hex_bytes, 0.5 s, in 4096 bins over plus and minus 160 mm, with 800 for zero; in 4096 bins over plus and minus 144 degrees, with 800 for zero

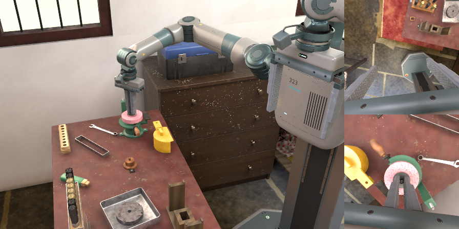R -192 851 1418, 0 100 0, -86 0 50, 11. L 269 426 672, 0 100 0, -61 0 79, 128. Base. Camera 972, -1 52 85, 100 1 0

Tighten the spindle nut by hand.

7F980A8028007FF7A0CB5800800800800800800000800800800
